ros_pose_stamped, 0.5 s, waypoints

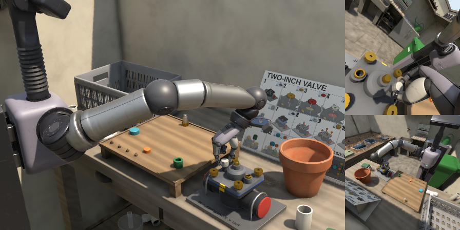R 473 -328 136, 1 1 -100, -97 23 -1, 9, tips 12 25 104, 13 55 105, 6 37 58, -8 34 52. Base. Camera -179 -1133 768, 47 78 -42, 85 -53 -4
pose: {position: {x: 0.4731, y: -0.3283, z: 0.1359}, orientation: {x: -0.621, y: 0.784, z: -0.001, w: 0.006}}
gripper: {position: 0.0085}
thumb: {thumb_x: 0.0119, thumb_y: 0.0247, thumb_z: 0.1043}
index: {index_x: 0.0133, index_y: 0.0548, index_z: 0.1053}
middle: {middle_x: 0.0057, middle_y: 0.0369, middle_z: 0.0583}
ring: {ring_x: -0.0085, ring_y: 0.0338, ring_z: 0.0524}
base: {forward: 0.0000, left: 0.0000, turn_left: 0.000}

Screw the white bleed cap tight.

pose: {position: {x: 0.4727, y: -0.3278, z: 0.1360}, orientation: {x: -0.789, y: 0.614, z: 0.001, w: 0.004}}
gripper: {position: 0.0142}
thumb: {thumb_x: 0.0122, thumb_y: 0.0206, thumb_z: 0.1043}
index: {index_x: 0.0126, index_y: 0.0578, index_z: 0.1053}
middle: {middle_x: 0.0057, middle_y: 0.0368, middle_z: 0.0604}
ring: {ring_x: -0.0085, ring_y: 0.0338, ring_z: 0.0536}
